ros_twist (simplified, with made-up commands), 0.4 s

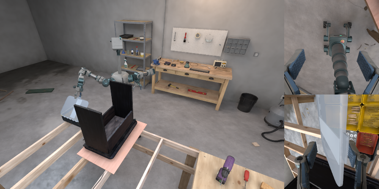R 258 -629 1122, 32 -38 -87, -56 66 -50, 58. L 442 98 1153, 0 0 -100, 0 -100 0, 96. Base. Camera 1926 -496 2076, -78 35 -52, 41 91 0

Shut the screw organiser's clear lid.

right_twist: {linear: {x: -0.086, y: 0.098, z: -0.199}, angular: {x: 0.12, y: 0.08, z: 0.00}}
right_gripper: {position: 0.058}
left_twist: {linear: {x: 0.000, y: 0.000, z: 0.000}, angular: {x: 0.00, y: 0.00, z: 0.00}}
left_gripper: {position: 0.096}
cmd_vel: {linear: {x: 0.000, y: 0.000}, angular: {z: 0.000}}
